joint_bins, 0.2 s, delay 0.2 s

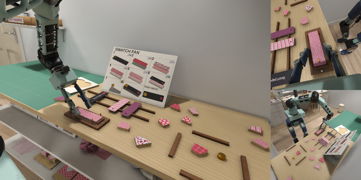R joints -37 67 22 77 130 -81 162, 427 268 48, 9 -66 -75, -99 -13 -1, 58. Torso joints 410. Camera 70 -263 413, 76 52 -40, 59 -80 7

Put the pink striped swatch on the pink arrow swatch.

135 114 128 143 116 137 111 107 128
